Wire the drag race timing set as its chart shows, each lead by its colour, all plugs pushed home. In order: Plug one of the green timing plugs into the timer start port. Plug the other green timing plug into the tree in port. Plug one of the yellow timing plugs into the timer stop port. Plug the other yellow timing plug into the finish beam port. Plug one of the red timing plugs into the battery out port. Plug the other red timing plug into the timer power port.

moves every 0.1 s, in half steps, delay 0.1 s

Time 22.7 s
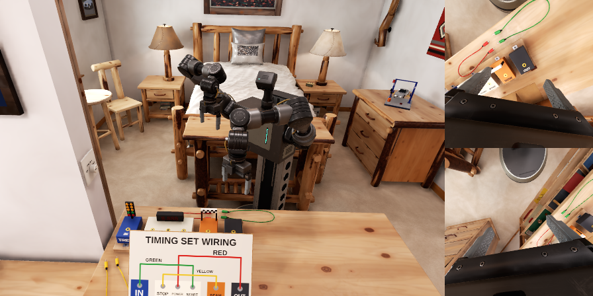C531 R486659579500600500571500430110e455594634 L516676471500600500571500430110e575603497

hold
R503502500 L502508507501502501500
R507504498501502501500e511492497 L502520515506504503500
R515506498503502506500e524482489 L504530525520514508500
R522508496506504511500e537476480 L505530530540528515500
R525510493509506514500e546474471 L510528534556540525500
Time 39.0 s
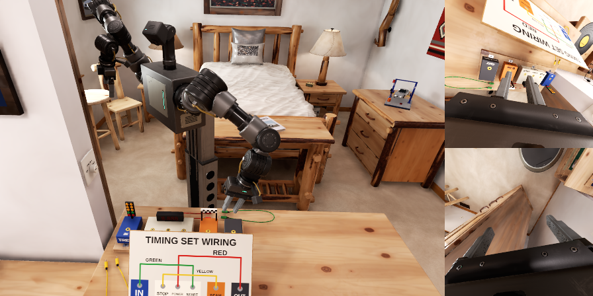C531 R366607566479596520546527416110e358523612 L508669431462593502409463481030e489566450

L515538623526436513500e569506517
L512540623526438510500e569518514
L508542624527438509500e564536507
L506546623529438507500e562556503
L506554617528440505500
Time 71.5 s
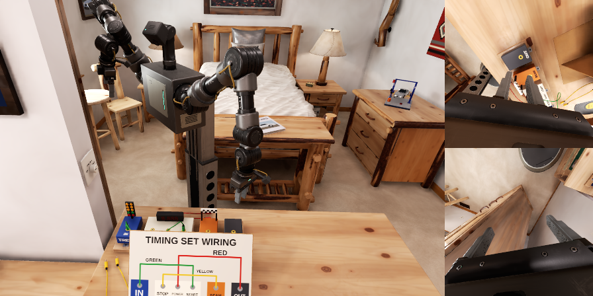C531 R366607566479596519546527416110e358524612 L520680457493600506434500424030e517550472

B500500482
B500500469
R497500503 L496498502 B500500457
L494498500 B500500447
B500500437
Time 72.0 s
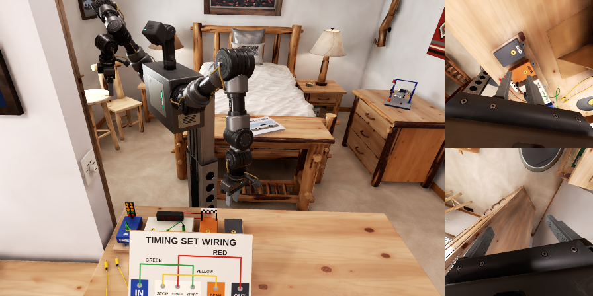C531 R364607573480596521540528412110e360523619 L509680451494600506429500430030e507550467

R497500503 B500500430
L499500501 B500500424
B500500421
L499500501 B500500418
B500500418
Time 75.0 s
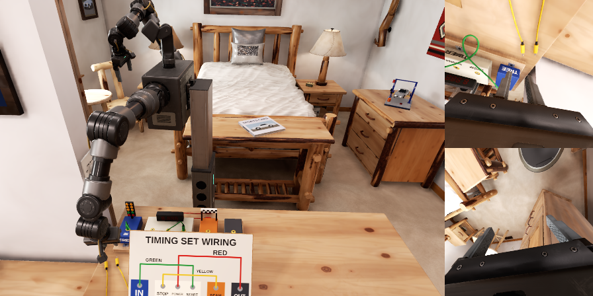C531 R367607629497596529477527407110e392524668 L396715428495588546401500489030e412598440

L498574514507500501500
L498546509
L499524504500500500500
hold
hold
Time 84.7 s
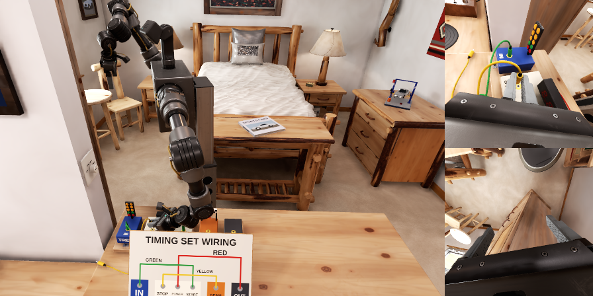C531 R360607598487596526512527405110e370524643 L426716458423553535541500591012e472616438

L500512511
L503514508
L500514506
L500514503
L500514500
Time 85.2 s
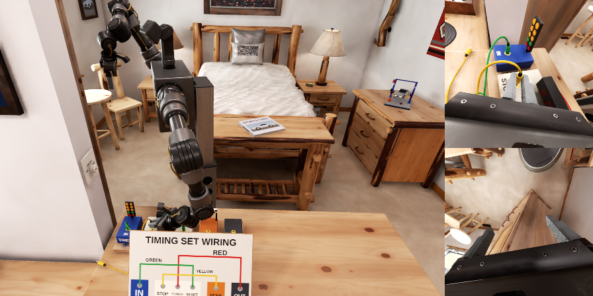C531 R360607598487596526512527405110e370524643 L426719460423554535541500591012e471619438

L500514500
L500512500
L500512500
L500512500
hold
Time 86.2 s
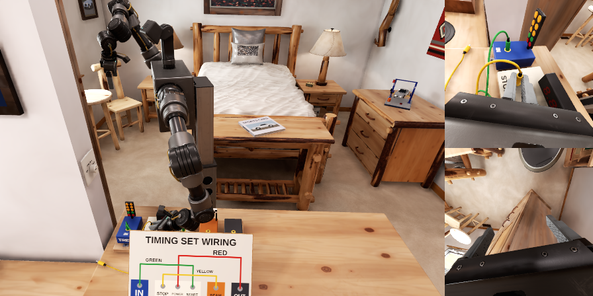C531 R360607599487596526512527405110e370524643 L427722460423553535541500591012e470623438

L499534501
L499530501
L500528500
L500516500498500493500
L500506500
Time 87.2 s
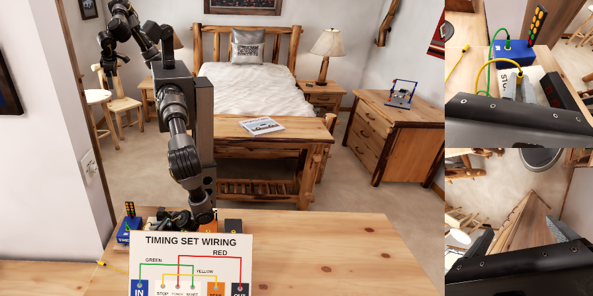C531 R360607598487596526512527405110e370524643 L426724460423553535541500591012e470625439

L500502500499500499518
hold
hold
hold
hold
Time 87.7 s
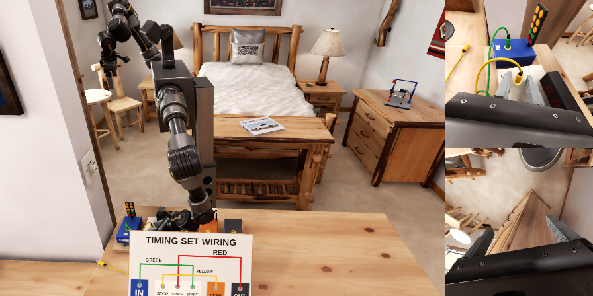C531 R360607598487596526512527405110e370524643 L426724460423554534541501591030e470625439

L500500500
L506492497
L514478494
L524452489503498497500
L532424486510494493500
L529410486519486485500
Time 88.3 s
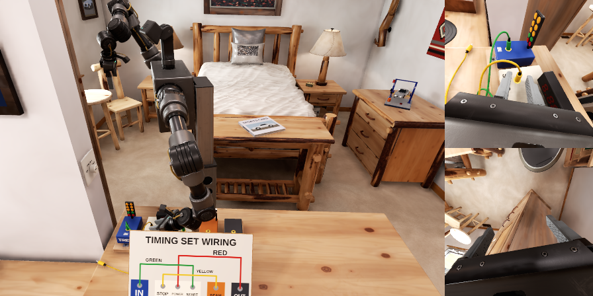C531 R360607598487596526512528405110e370524643 L429718459423554534540499591030e471620438

L514414494533476476500
L494426500543468469500e530392514
L482436505545464466500e525402517
L475446507544462464500e522412520
L472452510544460464500
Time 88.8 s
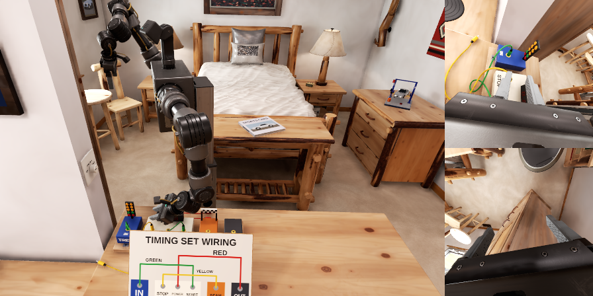C531 R360607598487596526512527405110e370524643 L430700458428561534515466593030e478595440

L465454511542460466500
L462454514538462467500
L462458514531468472500
L465466514523474478500
L472474510515484487500
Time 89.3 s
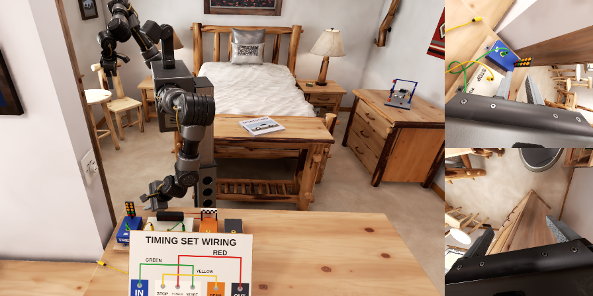C531 R360607598487596526512527405110e370524643 L422690461435569533476441577030e480580444

L482484505510490493500
L492492500
L496496502
hold
hold
hold
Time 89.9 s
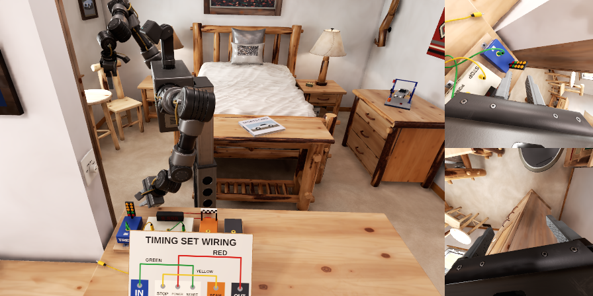C531 R360607598487596526512527405110e370524643 L419687462437570533469438572030e480576446

L500500500 B500500503
B500500513
B500500527
L503500500 B500500542
L504500498 B500500554
R503500497 B500500565
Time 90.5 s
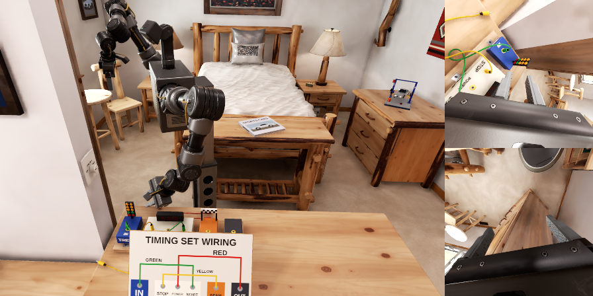C531 R360607593486596525519527406110e367524638 L427687460435570529464438569030e490576448

L504500498 B500500571
B500500576
L501500501 B500500578
B500500576
B500500573
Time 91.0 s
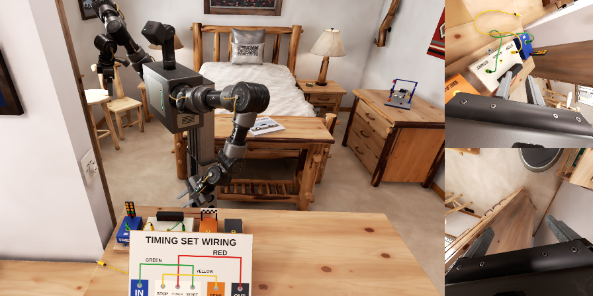C531 R364607570480596521542527414110e359524616 L463687460429570511447438558030e526576464

B500500565
B500500556
B500500545
L497498500 B500500531
B500500516
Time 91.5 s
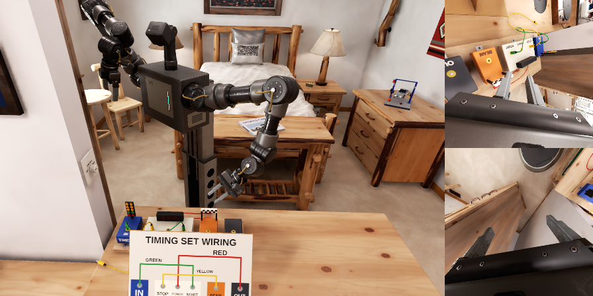C531 R372607553476596516560528425110e357524596 L493687467429570495436438545030e553576485

R497500503 L494498500
L494500500
hold
hold
hold
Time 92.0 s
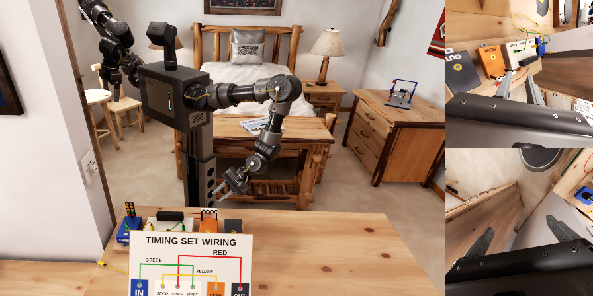C531 R373607551475596515562527427110e357524594 L496687468429570493435438543030e557576488

L499500499
L481502494503496503500
L456506486509492505500
L421512473519484515500
L394516465529478524500
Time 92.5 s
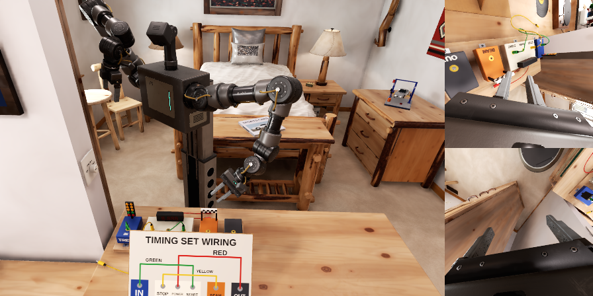C531 R373607551475596515562527427110e357524594 L493687467428569493435436540030e557578487

L379516457538472532500
L379514457544470535500
L381514458548470536500
L384512461550472535500
L381514461555472532500
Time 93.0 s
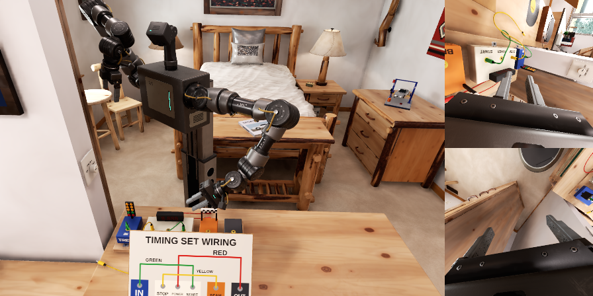C531 R373607551475596515562527427110e357524594 L466691458414551495448414504030e555600478

L382514459558474526500
L382518459560476517500
L385520459560478512500
L384522461561478502500
L382524462562480492500
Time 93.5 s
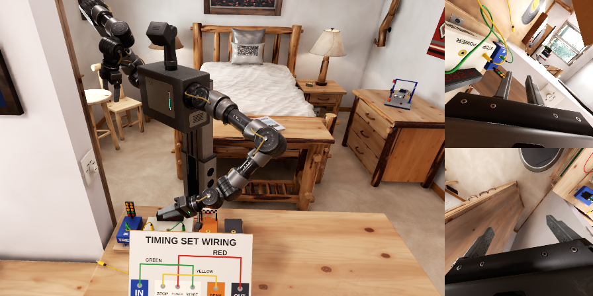C531 R373607551475596515562527427110e357524594 L438695448407536497469417454030e545624469

L383528468559480481500
L384532475555480472500e403546454
L388538483549478464500e390534451
L388540489546478456500
L391546497540476450500
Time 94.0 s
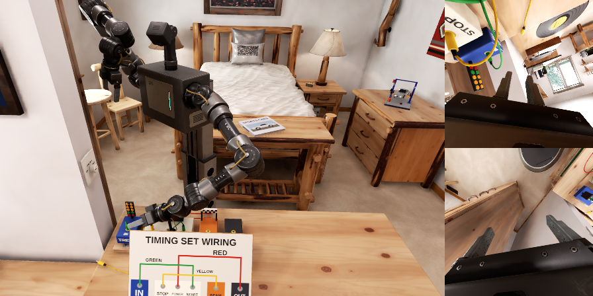C531 R373607551475596515562527427110e357524594 L411702441413550502471453417030e524638459

L392546502536474446500
L397554500530474444500
L402562491525474444500
L429576470518476448500
L463584452514478456500
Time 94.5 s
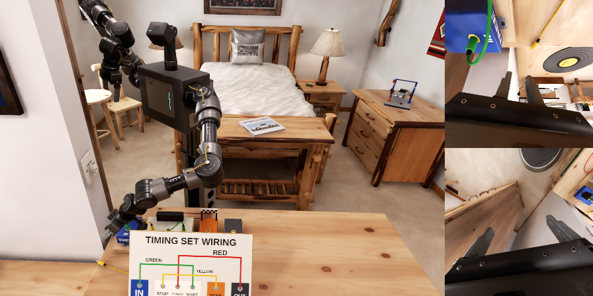C531 R373607551475596515562528427110e357524594 L385715440441580505478490403030e484642451

L489578447507486469500
L501560457502494483500
L505540472
L504524484
hold
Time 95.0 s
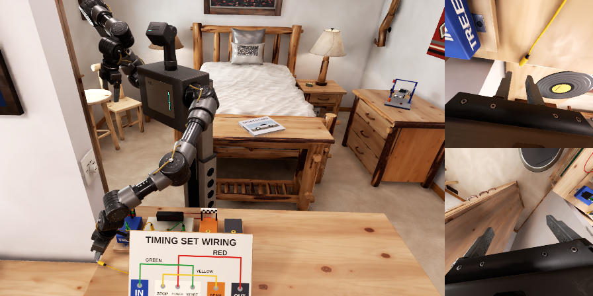C531 R373607551475596515562527427110e357524594 L380730431460591506487500401030e457643456

hold
hold
hold
hold
L500518500
L499538499
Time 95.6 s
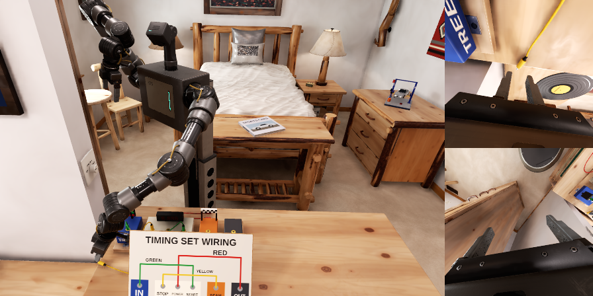C531 R373607551475596515562527427110e357524594 L380732430460591505487500401030e457644456

L499554499
L500552497
L500540500
L500524500
hold
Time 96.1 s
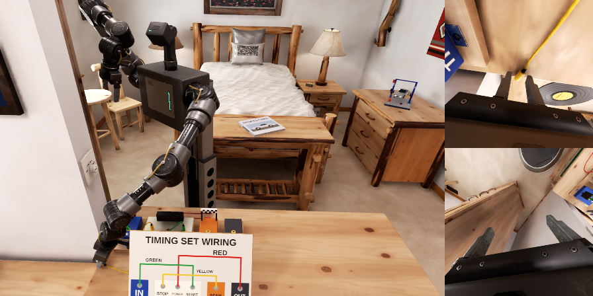C531 R373607551475596515562527427110e357524594 L380742430460591506487500401030e450649461

hold
L500500500
L500500500500500500470
hold
hold
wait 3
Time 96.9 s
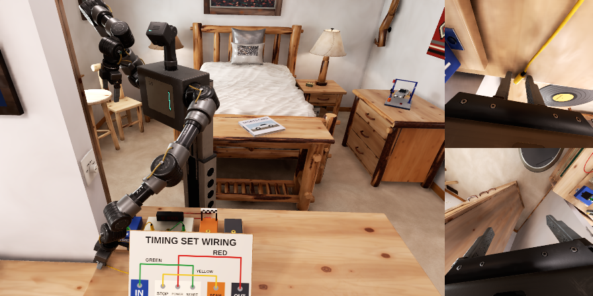C531 R373607551475596515562527427110e357524594 L380743429460591505487500401030e449649462

hold
hold
hold
hold
L500478500
L501454501
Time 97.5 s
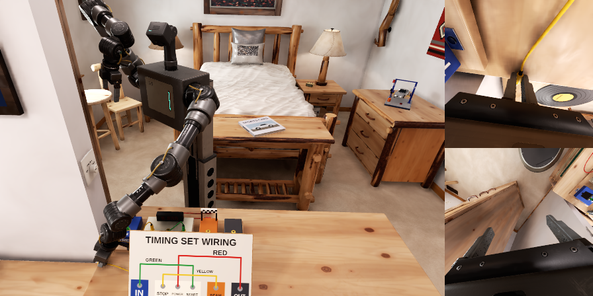C531 R373607551475596515562527427110e357524594 L380743429460591505487500401011e449649462

L502412504497496503500e568458456
L506384511496496504500
L516368518486504515500
L528372526475518521500
L552394535466530525500
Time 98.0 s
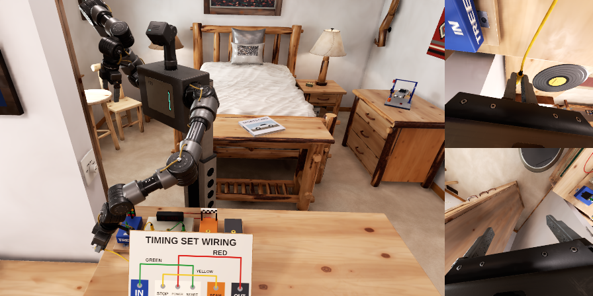C531 R373607551475596515562527427110e357523594 L382720432455589500487493401011e465641453

L571418541457538526500
L588444546451542523500
L591456546447544522500
L594468543446546518500
L592476536443546515500
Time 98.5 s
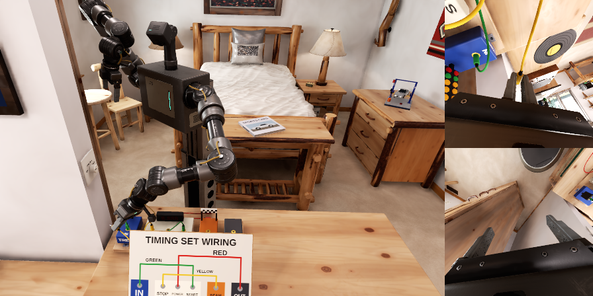C531 R373607551475596515562527427110e357524594 L400703441436576486463453420011e501636451

L590482529440548512500
L591486522437548510500
L590488515437548507500
L590490509435548503500
L588492502436548501500
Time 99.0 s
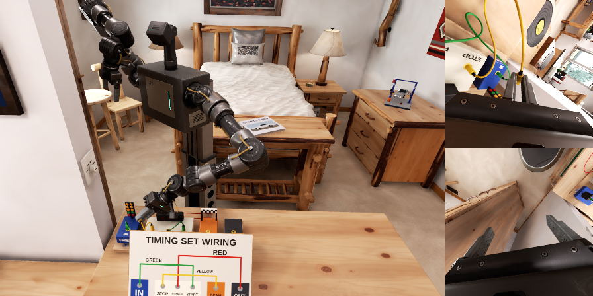C531 R373607551475596515562527427110e357524594 L421698447424561479446422470011e530631460

L586496498438548500500
L586498492438546500500
L586498492436548498500
L586500492436548498500
L586502495436550498500
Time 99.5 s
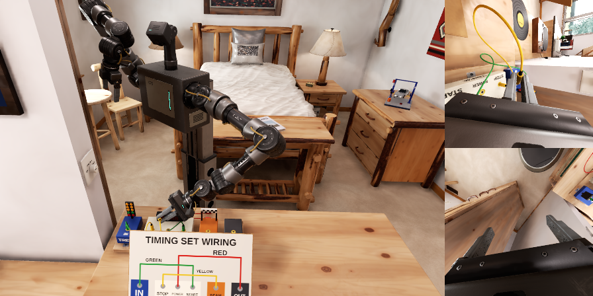C531 R373607551475596515562527427110e357524594 L442697446416551481446423534011e545621469

L589506498439550498500
L589508503439550498500
L592514509441550500500
L594520516442550501500
L597528524443550502500
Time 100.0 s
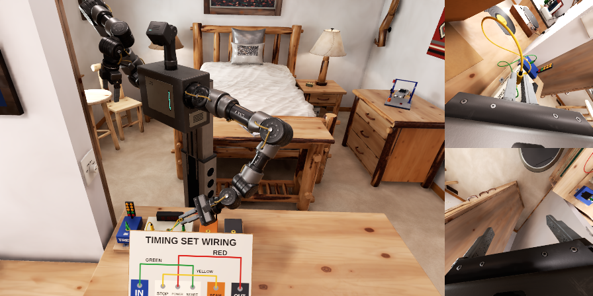C531 R373607551475596515562527427110e357523594 L463699446411545493470454584011e551613473

L596534531445548504500
L592544539448546506500
L585550540455540507500
L559554536468528506500
L529552527478516504500
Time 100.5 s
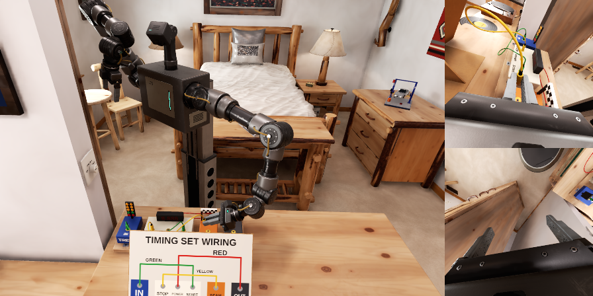C531 R373607551475596515562527427110e357523594 L485709454409541508506493600011e551616474

L504540517
L495524509496502502500
L496510502
hold
hold
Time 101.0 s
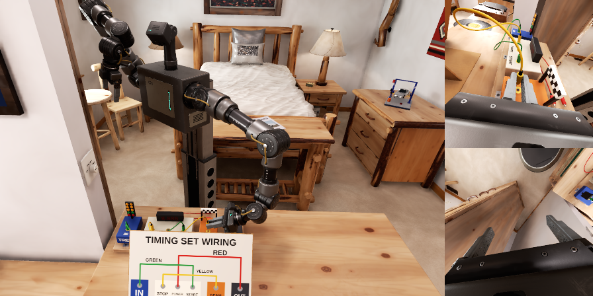C531 R373607551475596515562527427110e357523594 L487716457409540510511500599011e549624474

hold
hold
hold
hold
L500502506
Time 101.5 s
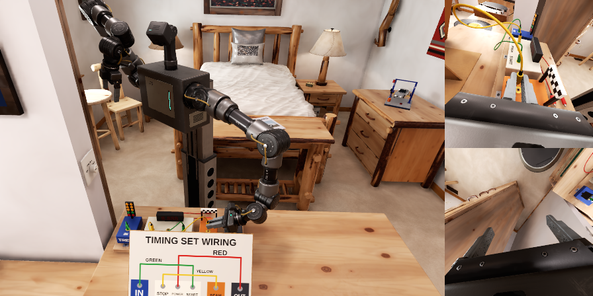C531 R373607551475596515562527427110e357523594 L487716457409540510511500599011e549624474

L502508510
L503514511
L503516508
L500516506
L500514503
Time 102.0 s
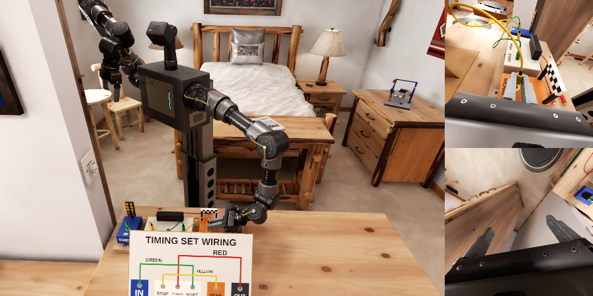C531 R373607551475596515562527427110e357523594 L487718458409540510511500599011e549626474

L500512500e491512495
L500512500
L499512501
L500512500
L500512500
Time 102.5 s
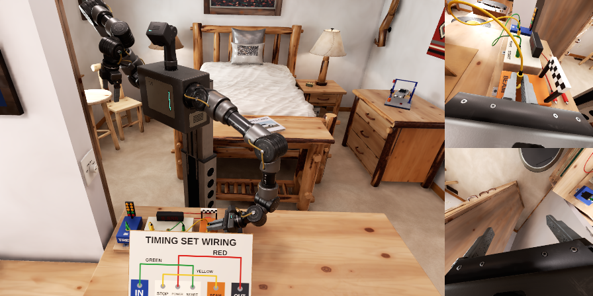C531 R373607551475596515562527427110e357524594 L487721459409540510511500599011e548630473

hold
hold
hold
hold
L501508499
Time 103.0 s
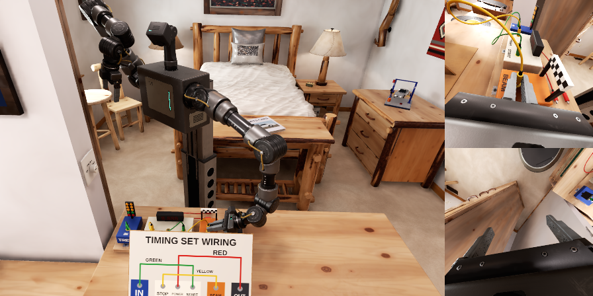C531 R373607551475596515562527427110e357524594 L487722459409540510511500599011e547631473

L501518499
L501526499
L501530499500500497500
L501526499
hold
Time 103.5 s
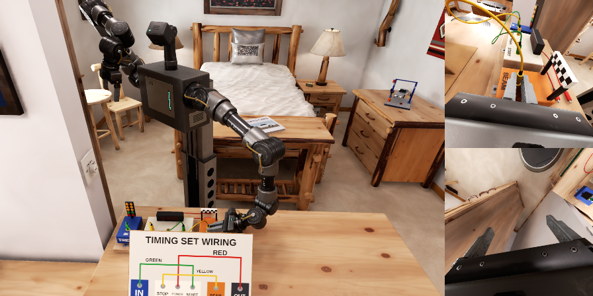C531 R373607552475596515562527427110e357524594 L487724459408538510511501599011e546635474

L501512499
L501502499
L501498499
hold
hold
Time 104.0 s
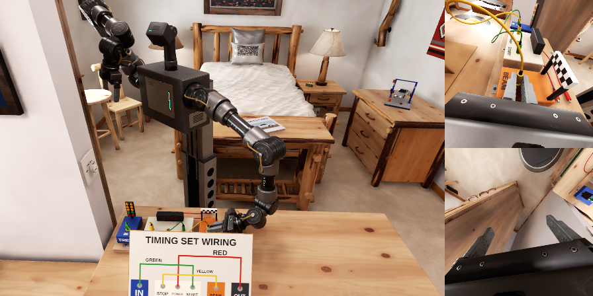C531 R373607551475596515562527427110e357524594 L487724459409540510511500599011e546633474

hold
hold
L501498499500500500519
hold
hold
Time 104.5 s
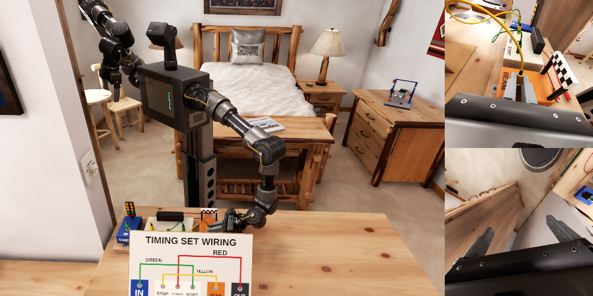C531 R373607551475596515562527427110e357524594 L487724459409541510511500599011e547633473

hold
hold
hold
L506494500
L515482498
L530458500499500499500
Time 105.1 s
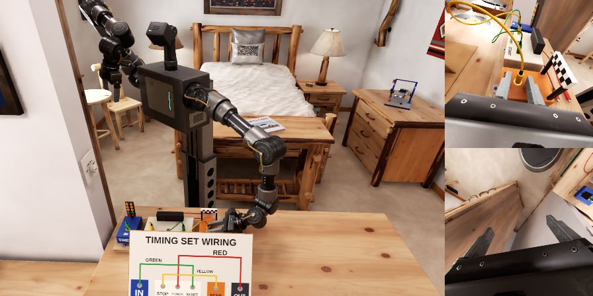C531 R373607551475596515562527427110e357524594 L488723458409541510511500599030e547632473

L544432505497500494500
L541414511489500485500
L524410525482502472500
L496418540476504464500
L475430551474508460500
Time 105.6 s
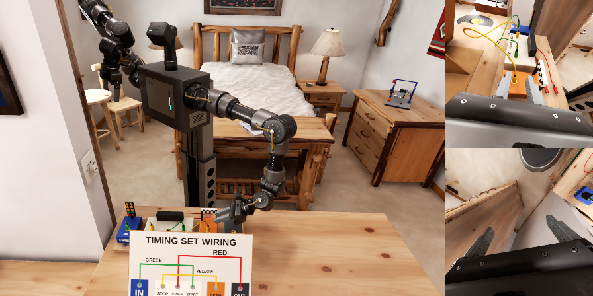C531 R374607551475596515562528427110e357524594 L495707461415552506511507599030e554611476

L468446549479508464500
L469460539485508472500
L478474526491504483500
L486486515
L493492507
